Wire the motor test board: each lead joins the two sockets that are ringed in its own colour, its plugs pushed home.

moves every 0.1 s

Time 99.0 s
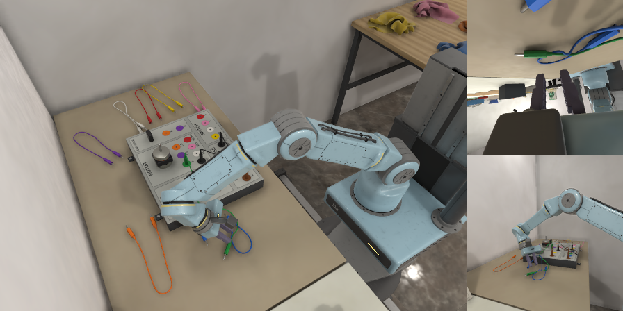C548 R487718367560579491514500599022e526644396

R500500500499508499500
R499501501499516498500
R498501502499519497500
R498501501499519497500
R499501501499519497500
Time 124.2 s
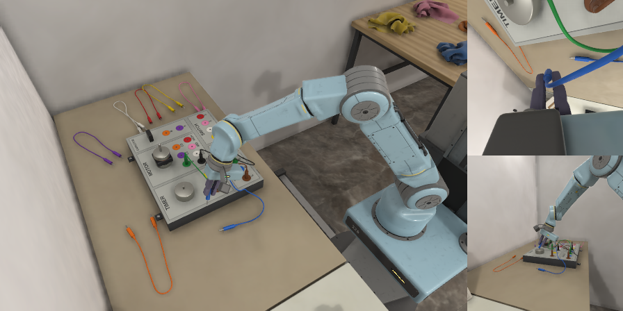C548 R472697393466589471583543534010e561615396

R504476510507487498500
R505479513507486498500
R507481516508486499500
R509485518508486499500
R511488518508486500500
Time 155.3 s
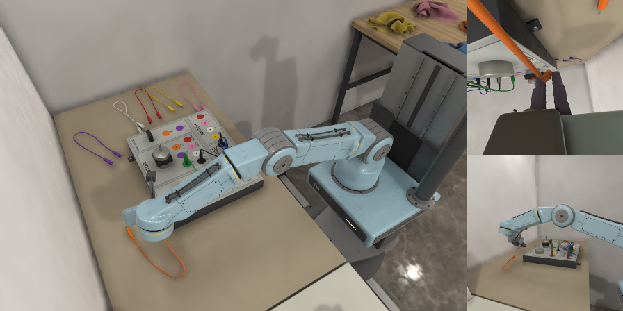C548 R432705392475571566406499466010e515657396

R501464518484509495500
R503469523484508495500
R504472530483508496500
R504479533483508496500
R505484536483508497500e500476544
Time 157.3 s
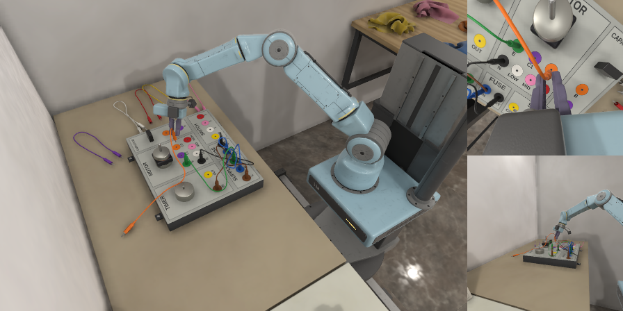C548 R442704458487587453403500526010e526636480

R501511501495502502500
R500505500
hold
hold
hold
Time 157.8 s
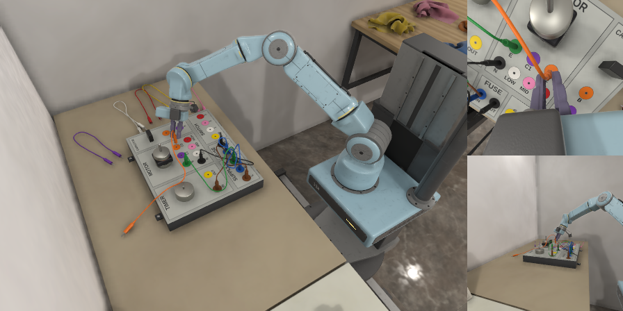C548 R442707459485585449404499527010e527637483

R499502501
R497504501500500499500
R498504501
R500504500
R501504500
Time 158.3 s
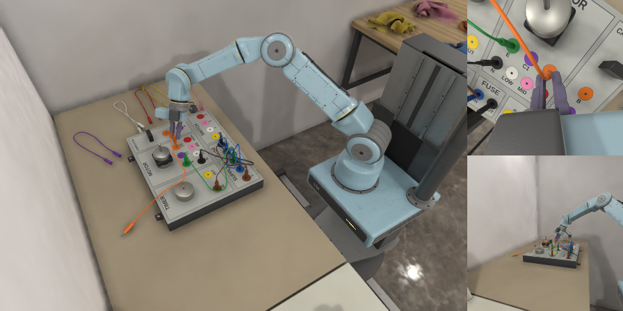C548 R441708459486585449404500527010e526639483

R500506500
R500506500
R500506500
R500504500
hold
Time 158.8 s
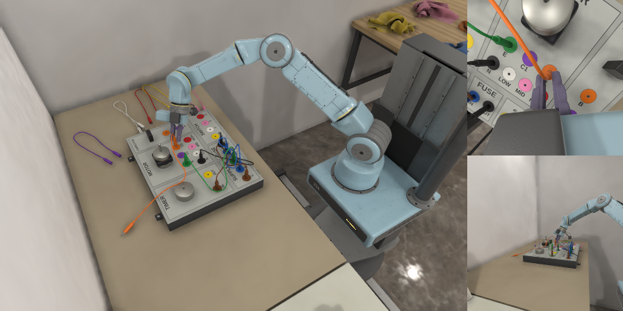C548 R441711459485585449404500527010e525640483

hold
hold
R500508500
R501514501501500500500
R501513501
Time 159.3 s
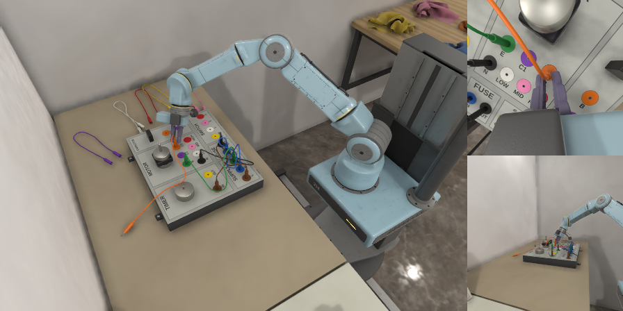C548 R441713459485585449404500527010e525641484

R501510501501500499500
R500507500
R500504500501500499500
R500503500
hold
hold
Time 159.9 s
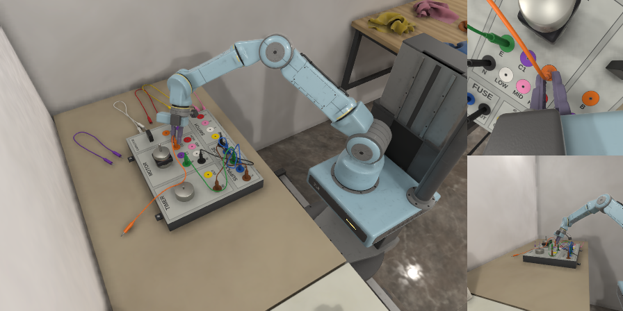C548 R441713459485585449404500528010e525641484

R500503501501500499510
hold
hold
R500501500
hold
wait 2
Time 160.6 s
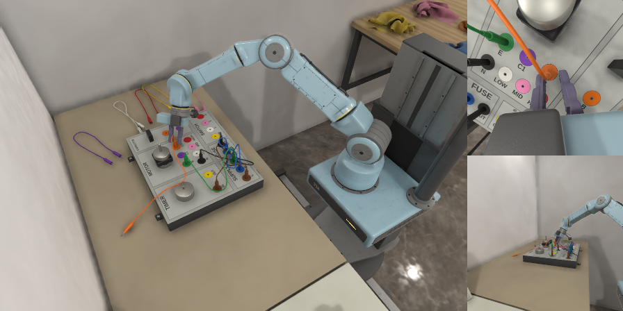C548 R442714459486585450404500528021e525641484

R501495501
R503489504
R505479508503500499500
R506471510508500498500
R505467509513500497500
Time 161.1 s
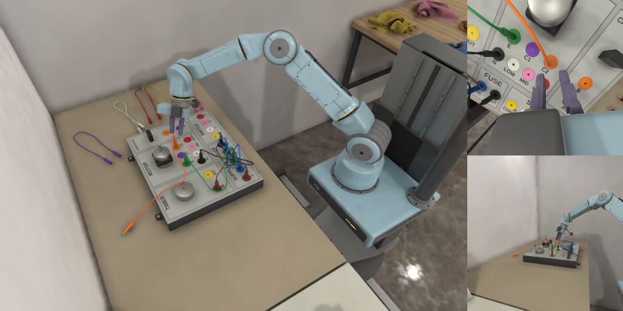C548 R444704463487589457404500528021e527636481

R504465509516500495500
R504466508517500494500
R503466507517500495500
R502475505514500496500
R501485503511500497500
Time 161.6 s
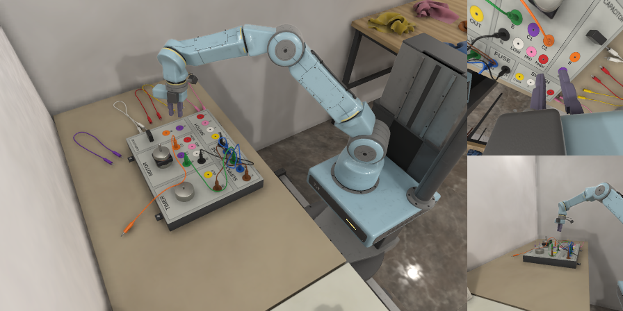C548 R446688466495599484404500528021e529627468

R500493501
R500497500502499499500
hold
hold
B500499500
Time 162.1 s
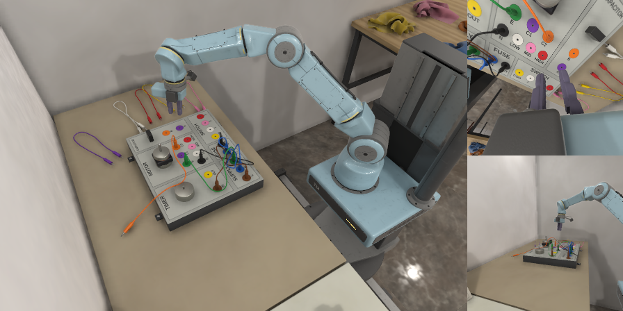C548 R446686466496599487404500527021e528627466

B500491500
B500476500
B500461500
B500454500
B500456500
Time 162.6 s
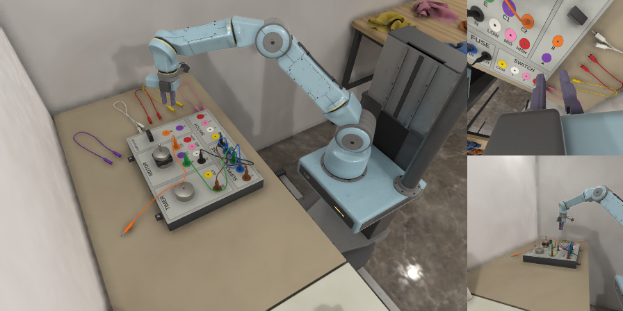C548 R437686481496599487404500527021e521627479

B500464500
B500479500
hold
hold
hold
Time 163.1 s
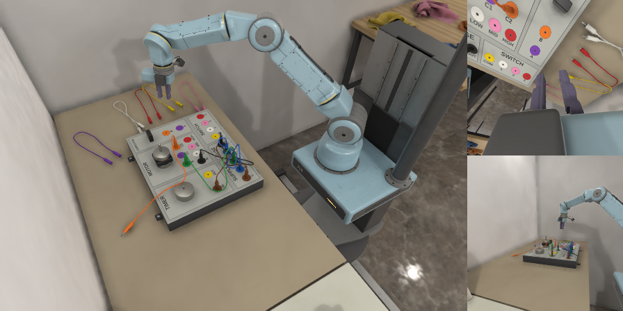C548 R434686487496599487404500527021e516627488

hold
hold
hold
R499498497500500500509
R498497493
R497498485501496500500
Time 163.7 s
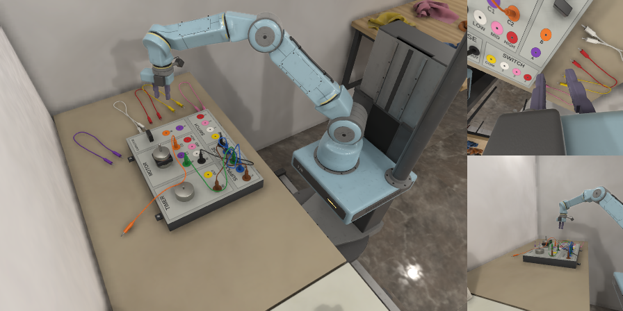C548 R433686485496599487404500527030e516627487

R496500479503492499500
R494501473505487499500
R493502473506484499500
R494503473507482500500
R494504473507482500500
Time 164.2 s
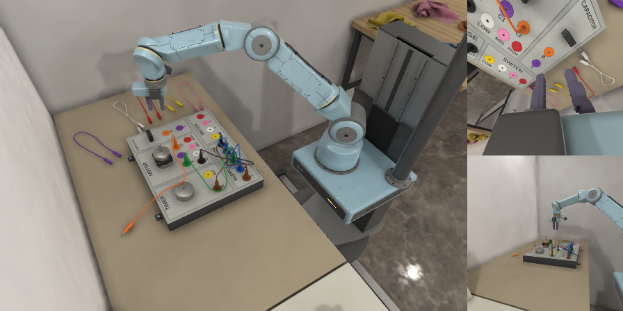C548 R430687471500600497400500499030e512629478

R494503474506483500500
R494504473506482501500
R494504474507482501500
R494503473507482502500
R493504473506482502500
